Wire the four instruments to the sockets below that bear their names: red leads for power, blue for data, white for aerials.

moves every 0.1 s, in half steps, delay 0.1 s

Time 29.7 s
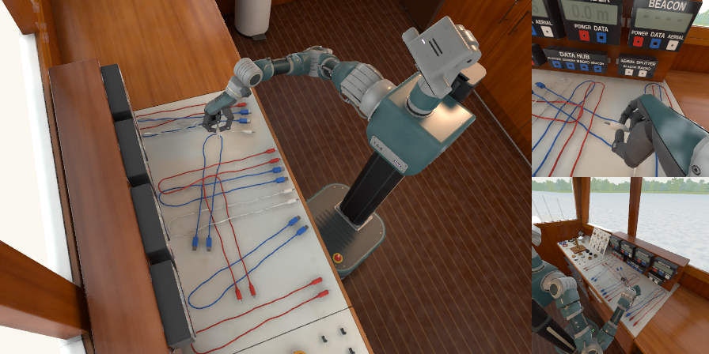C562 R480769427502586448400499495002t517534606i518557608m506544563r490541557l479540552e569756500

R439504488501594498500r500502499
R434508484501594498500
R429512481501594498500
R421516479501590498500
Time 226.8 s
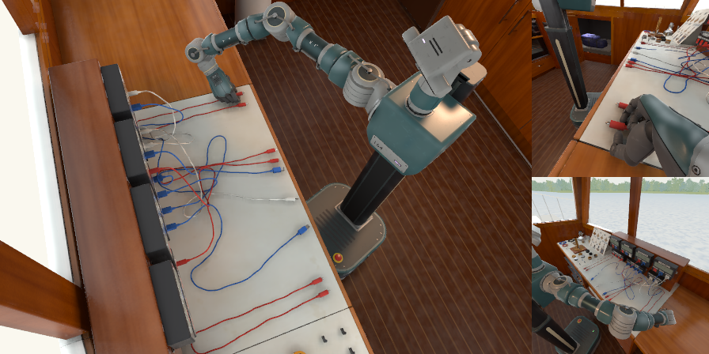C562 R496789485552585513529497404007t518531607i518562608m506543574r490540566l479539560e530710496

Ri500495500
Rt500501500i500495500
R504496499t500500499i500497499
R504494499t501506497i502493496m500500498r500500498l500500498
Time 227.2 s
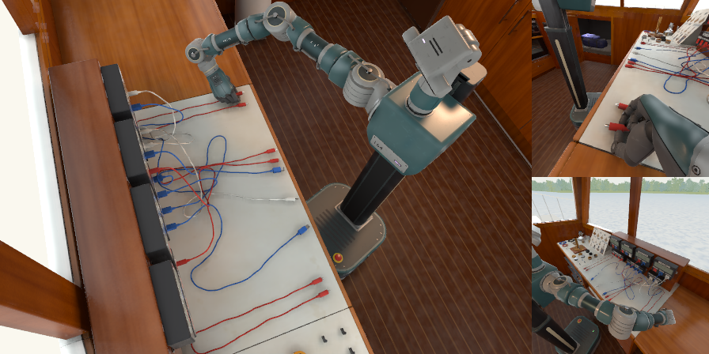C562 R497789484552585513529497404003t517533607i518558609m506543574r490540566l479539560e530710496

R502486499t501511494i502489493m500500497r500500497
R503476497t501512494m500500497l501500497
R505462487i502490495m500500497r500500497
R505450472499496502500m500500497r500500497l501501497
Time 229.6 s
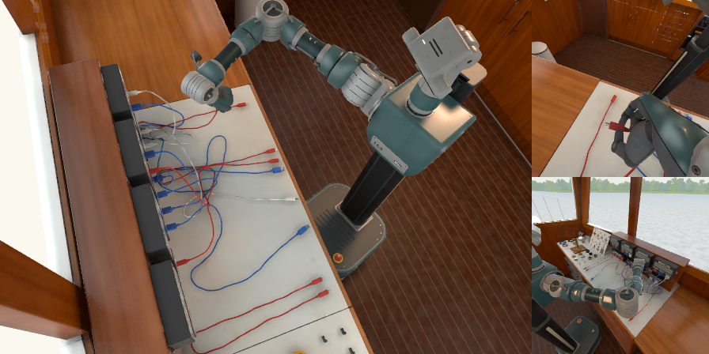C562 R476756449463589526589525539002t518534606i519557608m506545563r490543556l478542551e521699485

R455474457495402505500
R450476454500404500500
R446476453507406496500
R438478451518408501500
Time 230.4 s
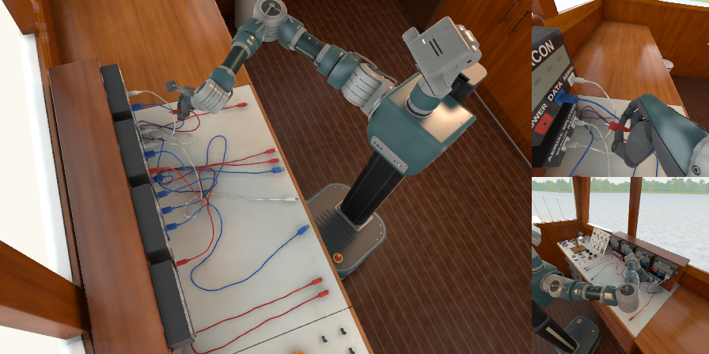C562 R450747429454587482484511598002t518534606i519557608m506545563r490543556l478542551e519696482

R421494463516470510500
R442498477
R462500488501498502500
R479500494499500502500
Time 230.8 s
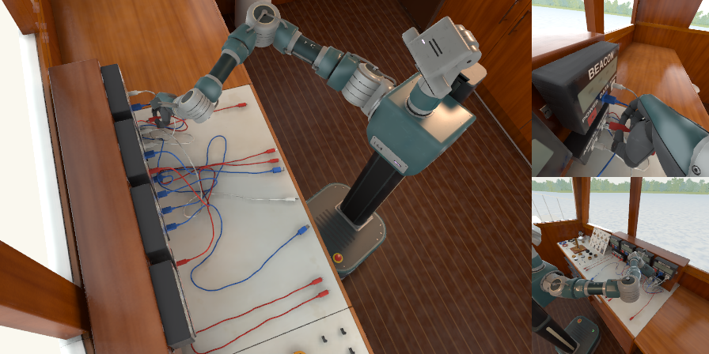C562 R434746422453586482465500594002t518534606i519557608m506545563r490543556l478542551e514694473

R490500497
hold
hold
hold
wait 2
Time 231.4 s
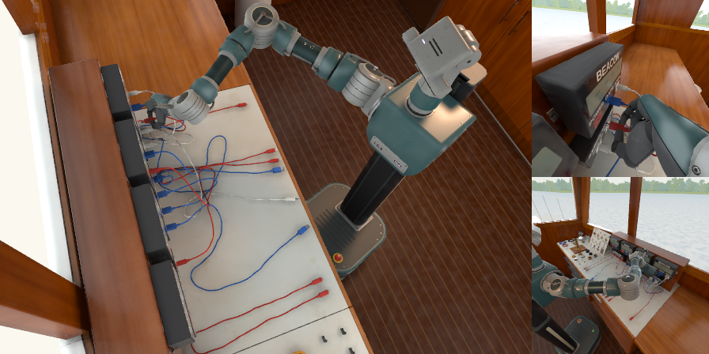C562 R432746421452586482465500594002t518534606i519557608m506545563r490543556l478542551e513694471

hold
R504500501
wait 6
R495494497500510500500
R488492491500520500500
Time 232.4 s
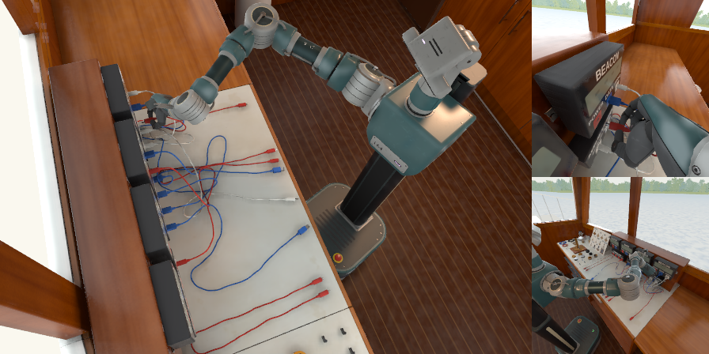C562 R432746421452586482465500594002t518534606i519557608m506545563r490543556l478542551e513694471

R487494488500516500500
R490496491
R494496498
R496496501500500500500
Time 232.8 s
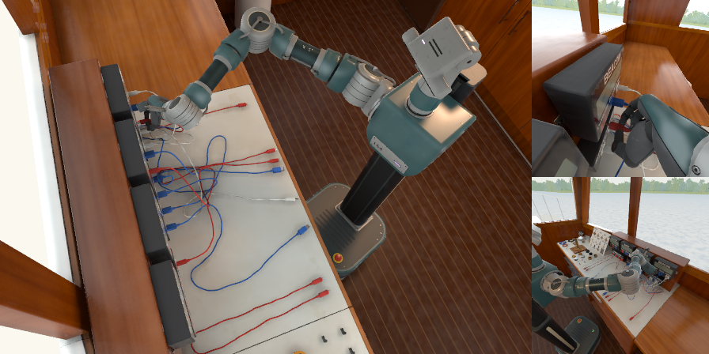C562 R429745420451586487474500596002t518534606i519557608m506545563r490543556l478542551e510692465

R497498497
R497498497
hold
R499498498
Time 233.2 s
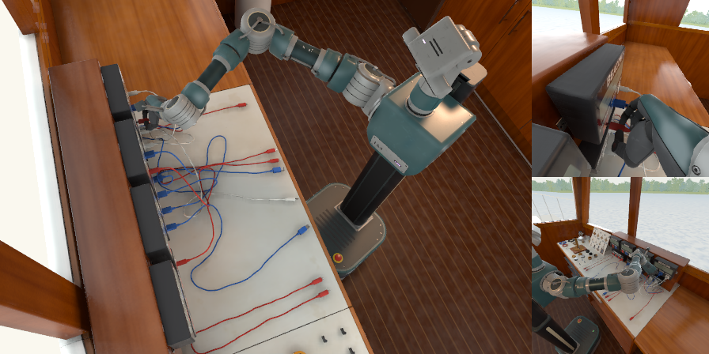C562 R428745420451586487474500597002t517534606i519557608m506545563r490543556l478542551e510692464

hold
hold
R498496493496502507500t502514492i503487492m500500501
R494494490495502513500t504523484i505478484r500500501l500500501
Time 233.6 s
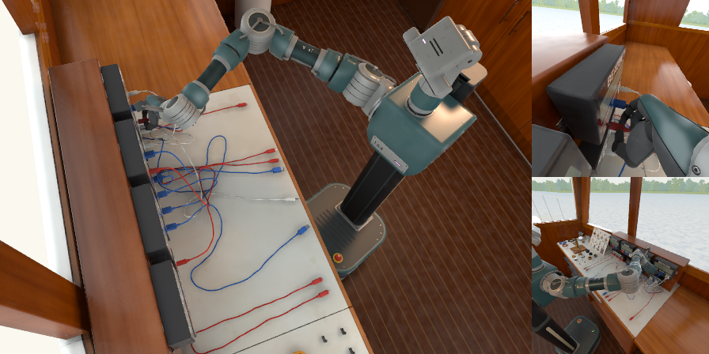C562 R427745420451586487474500597002t517534606i519557608m506545563r490543556l478542551e510692464

R491494487495504513500t505531476i507472475
R489496487496506509500t506531476
R485496486498506506500i508471474r500501499l501500499
R485496488499506504500t507530476m500500499
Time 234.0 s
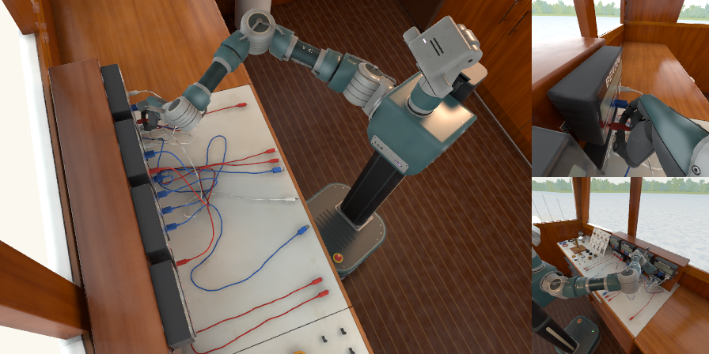C562 R426745419444582486477501597001t515536605i518558608m506545563r490542557l478542552e509693463

R486496490
R490496491
hold
hold
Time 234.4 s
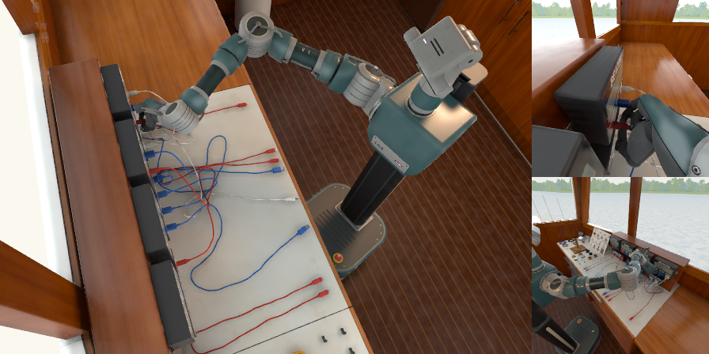C562 R425745418443581487480501598000t514538605i518560608m506545563r490543556l479542551e508692460

hold
R500496500t508525480i507470476m500500501r500500501l500500501
R503496505500500500500t506514492i504481489m500499505r500499502l501499503
R504496507t504498500i500499497m500498510r500499505l501498507
R507496506t503491501i499506499m500500508r500498505l500498504
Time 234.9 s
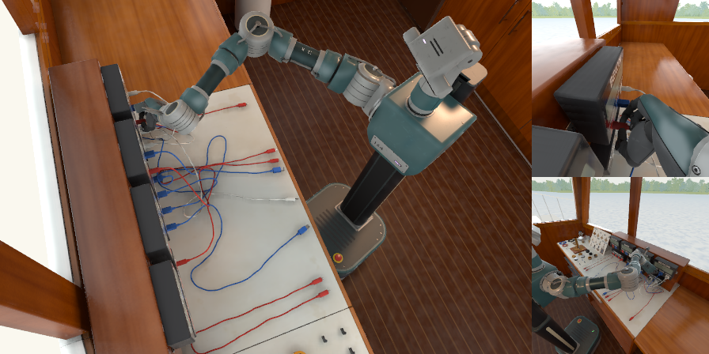C562 R425745418443581487480501598000t514538605i518560608m506545564r490543557l478541552e509693461

R519492505t504490501i499508500r500499504
R540486506t503490501i499507501m500500502r500499503l500500502
R575482513499502502500t501497501i500502501m500500502r500500503l500500503
R604482523496506499500l500500502
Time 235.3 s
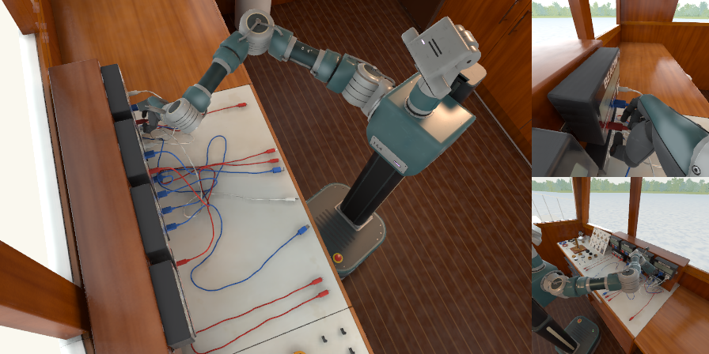C562 R428744419443581487480501598013t518528606i517566607m506544572r490541562l478539556e510693464

R619492535483524494500t499502500m500500502r500500502l500500502
R616504545470546488500i500499500
R601516547460568486500r500499501
R585520545459582483500r500499501
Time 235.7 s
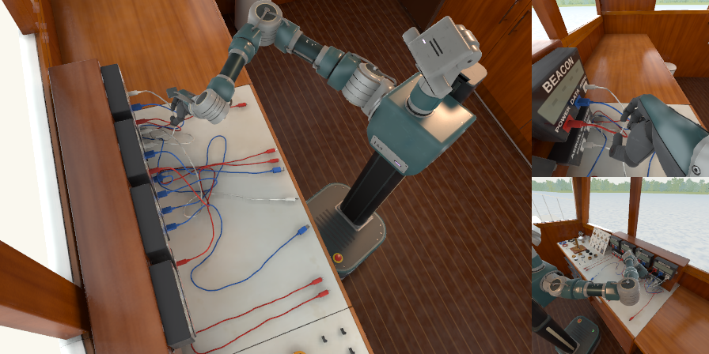C562 R450742425444582487496513599012t518528607i518566608m506544574r490541565l478539559e516696477

R572524541461590482500
R564524541466592481500e513508520
R558524540472596480500
R554524539476598479500
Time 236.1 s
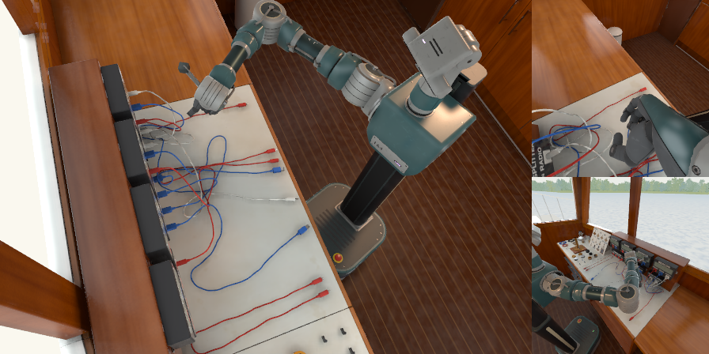C562 R466747434449586497554535577012t517528607i518566608m506544575r490540566l478539560e519699482

R548526539483598479500
R543526540489598479500
R539528539493598478500
R537530539496598474500
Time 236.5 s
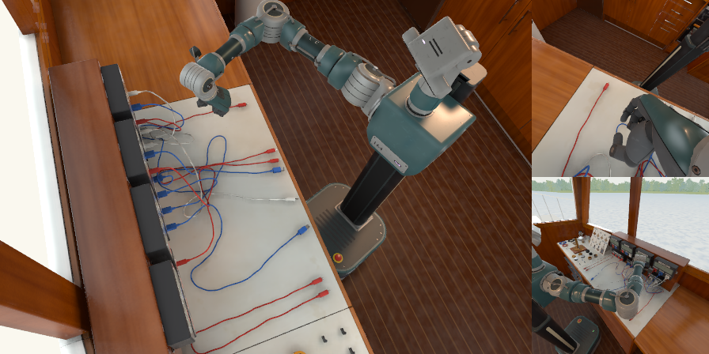C562 R476753443467593516593530519012t517528607i518566608m506544575r490540566l478539560e522702486

R535530542501596473500
R532532545504596470500
R531538549506594469500
R530542553507592467500
